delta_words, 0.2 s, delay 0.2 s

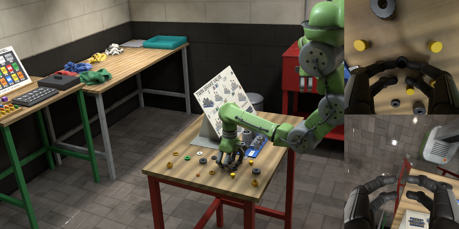R 618 755 1830, 0 100 0, -23 0 -97, 16, tips 19 -16 131, 18 16 131, -18 16 131, -18 -17 131. L 170 880 1364, 0 100 0, -73 0 -69, 19, tips 18 18 131, 18 -17 131, -18 -15 130, -18 15 131. Base. Camera 882, -4 41 91, 100 9 0

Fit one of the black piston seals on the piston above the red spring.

R right 0t500500500i500500500m500501500r500500500 L up 6 close 16t500496497i500507497m500505497r500494497 B500500500
